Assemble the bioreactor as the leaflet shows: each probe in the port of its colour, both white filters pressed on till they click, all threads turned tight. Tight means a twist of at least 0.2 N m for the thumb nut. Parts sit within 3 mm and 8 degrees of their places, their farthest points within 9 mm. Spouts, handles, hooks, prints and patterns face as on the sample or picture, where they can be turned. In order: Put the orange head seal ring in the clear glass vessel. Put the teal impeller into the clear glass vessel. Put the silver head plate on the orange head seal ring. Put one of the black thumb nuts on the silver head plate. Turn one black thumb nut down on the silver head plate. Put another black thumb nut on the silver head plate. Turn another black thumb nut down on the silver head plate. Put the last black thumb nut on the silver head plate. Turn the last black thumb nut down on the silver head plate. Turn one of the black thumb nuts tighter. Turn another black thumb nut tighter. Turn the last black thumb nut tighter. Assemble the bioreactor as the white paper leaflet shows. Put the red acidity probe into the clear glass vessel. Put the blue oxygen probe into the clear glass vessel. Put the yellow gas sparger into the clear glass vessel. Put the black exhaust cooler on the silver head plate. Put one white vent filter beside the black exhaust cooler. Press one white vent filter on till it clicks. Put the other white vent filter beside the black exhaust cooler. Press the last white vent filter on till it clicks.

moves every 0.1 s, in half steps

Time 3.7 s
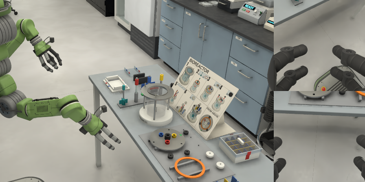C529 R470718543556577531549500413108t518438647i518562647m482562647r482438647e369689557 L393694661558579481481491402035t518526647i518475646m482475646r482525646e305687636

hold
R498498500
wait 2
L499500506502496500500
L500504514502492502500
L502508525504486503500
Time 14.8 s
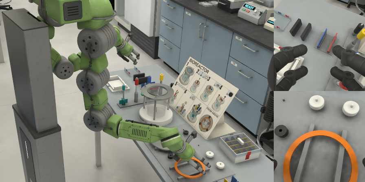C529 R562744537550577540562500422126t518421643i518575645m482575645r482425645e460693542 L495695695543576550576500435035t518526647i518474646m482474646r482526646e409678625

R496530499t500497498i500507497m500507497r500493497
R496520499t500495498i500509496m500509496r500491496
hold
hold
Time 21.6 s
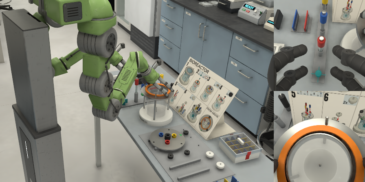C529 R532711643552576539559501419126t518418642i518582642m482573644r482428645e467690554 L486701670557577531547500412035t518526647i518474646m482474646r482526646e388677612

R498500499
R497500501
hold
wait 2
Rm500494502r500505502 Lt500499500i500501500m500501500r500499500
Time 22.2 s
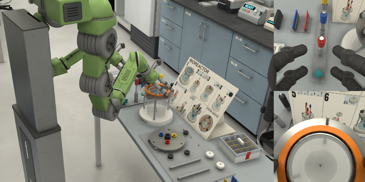C529 R531711644552576538559501419126t518418642i518582642m482574644r482428645e467690555 L486701670557577531547500412035t518526647i518474646m482474646r482526646e388677612

Rm500500501r500500501 Lt500488496i500516495m500516495r500484495
Rt500499499i500501499m500501500r500499500 Lt500498500i500502500m500502500r500498500
Rt500498499i500502499m500502500r500499500 Lt500492498i500512497m500512497r500488497
Rt500497498i500503498m500502500r500498500 Lt500503502i500495502m500495502r500505502
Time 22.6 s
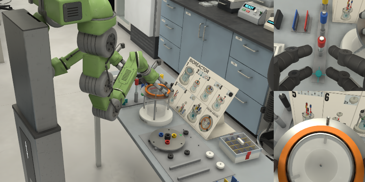C529 R531711644552576539559501419126t518417641i518583641m482576644r482426645e467690555 L486701671557577531547500412019t518518645i518484644m482484644r482516644e388677612

Rt500497498i500504498m500503500r500497500
R501490498i500505497m500507498r500493498 L501506498r500506502
R501476498t500501500i500502498m500509496r500492496 L499518497
R498460499t500503502i500499500m500505497r500495497 L498532499500502500500
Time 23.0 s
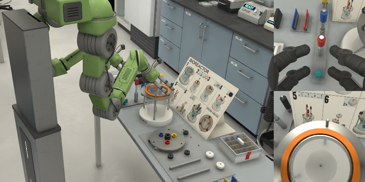C529 R531708644552576539559501419126t518415640i518587639m482584641r482419642e468690555 L486704670557577531547500412027t518522647i518478646m482478646r482521646e388677612

R498448499i500497502m500501499 L498546499
R498446499i500496503m500498501 L498552499
R499456497 L496550499
R499472497 L496546499
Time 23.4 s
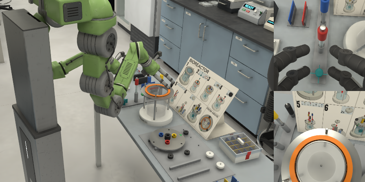C529 R531698644552576539559501419126t518417642i518583641m482583642r482418641e469688559 L486714671557577530547500412027t518522647i518478646m482478646r482522646e387678611

L499542497
L499538497
L499530497
L499520497
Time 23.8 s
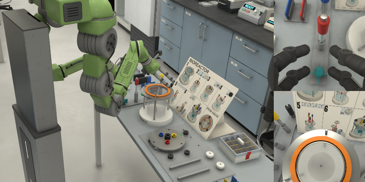C529 R531697644552576539559501419126t518417642i518582642m482582642r482418641e470688559 L486722671557577530547500412027t518522647i518478646m482478646r482522646e386680610

hold
hold
hold
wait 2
L501498498498500499500
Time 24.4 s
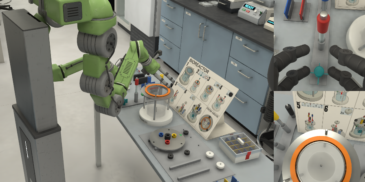C529 R531697644552576539559501419126t518417642i518582642m482582642r482418641e470688559 L486722671557577530547500412027t518522647i518478646m482478646r482522646e385680610

hold
L499498497
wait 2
Lm500509500r500491500
Lm500512501r500487501
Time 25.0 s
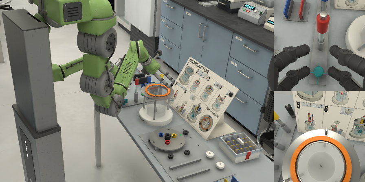C529 R531697644552576539559501419126t518417642i518582642m482582642r482418641e470688559 L486722670557577529547499412028t518522647i518478646m482480646r482520647e386680610

Lm500512500r500488500
Lm500508500
Lm500513498r500489498
Lm500517496r500487496
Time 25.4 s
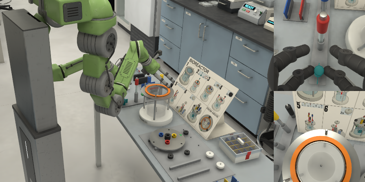C529 R531697644552576539559501419126t518417642i518582642m482582642r482418641e470688559 L486722670557577529547499412028t518522647i518478646m482486649r482514649e386680610

Lr500486496
Lm500515495
Lr500485495
Lm500514495
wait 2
R505498487494492500500t500505503i500494504m500494504r500504503 L499486497
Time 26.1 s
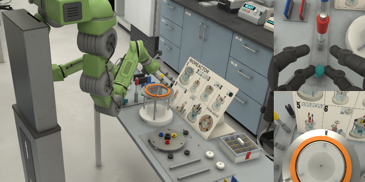C529 R531697643551576539559501420126t518418642i518582642m482582642r482418641e470688559 L486722670557577529547499412028t518522647i518478646m482488649r482514649e386680610

R512498472485484499500t500511505i500488505m500488505r500509505 L501468498
R519500456478474497500t500511504i500487504m500487504r500511505 L503452497
R526500443472466497500t500509502i500488502m500487502r500511503 L506442494
R530500430465458498500i500489500m500489500r500510501 L514430490
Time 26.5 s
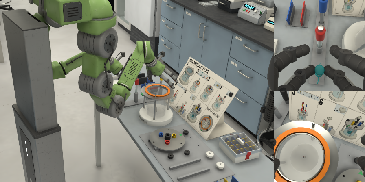C529 R536698634545582535575486435120t518430646i518567647m482566647r482430647e471688558 L487711670557577530547499412028t518522647i518478646m482487650r482514650e387678611

R534500421460450499500t500503500i500488500m500488500r500512500 L524418487
R535502417460446499500t500503500i500488500m500489500r500512500 L531410483
R537504418462444500500t500508500i500488500m500488500r500512500 L534402480
R532510420463442502500t500511500i500488500m500488500r500512500 L540404476e553488535
